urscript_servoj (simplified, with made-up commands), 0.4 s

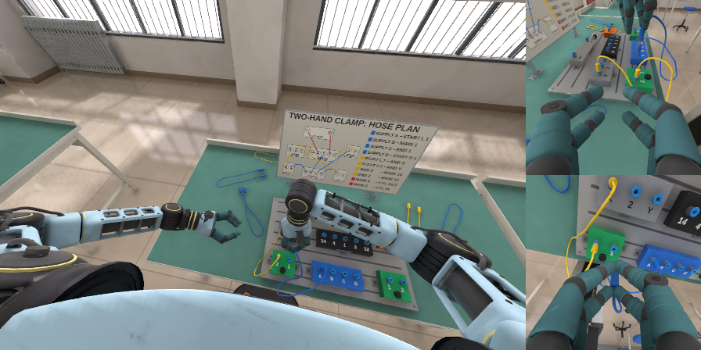R joints 45 26 -77 109 62 -101 153, 299 -53 174, -24 -7 -97, 27 -96 0, 0, tips 19 -3 132, 19 8 134, -19 7 132, -19 -7 132. L joints 23 69 -77 100 159 -35 -39, 322 152 137, 13 -90 -42, -99 -14 0, 22, tips 19 19 132, 19 -20 131, -19 -19 131, -19 19 131. Torso joints 887. Base. Camera 125 15 766, 58 11 -81, 18 -98 0
right: servoj([0.7807, 0.4505, -1.3378, 1.8987, 1.0790, -1.7627, 2.6657])
right: rq_move(255)
right: set_thumb([0.019, -0.003, 0.132])
right: set_index([0.019, 0.008, 0.134])
right: set_middle([-0.019, 0.007, 0.132])
right: set_ring([-0.019, -0.007, 0.132])
left: servoj([0.4004, 1.1960, -1.3441, 1.7472, 2.7667, -0.6176, -0.6865])
left: rq_move(204)
left: set_thumb([0.019, 0.019, 0.132])
left: set_index([0.019, -0.020, 0.131])
left: set_middle([-0.019, -0.019, 0.131])
left: set_ring([-0.019, 0.019, 0.131])
set_torso([0.887])
set_base([0.000, 0.000, 0.0000])

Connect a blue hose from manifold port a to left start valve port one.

right: servoj([0.7398, 0.4875, -1.2910, 1.9218, 1.0763, -1.7444, 2.8084])
right: set_thumb([0.019, 0.006, 0.128])
right: set_index([0.019, -0.008, 0.127])
right: set_middle([-0.019, -0.005, 0.127])
right: set_ring([-0.019, 0.004, 0.127])
left: set_thumb([0.019, 0.020, 0.131])
left: set_index([0.019, -0.019, 0.131])
left: set_middle([-0.019, -0.020, 0.132])
set_base([0.000, 0.000, -0.0001])
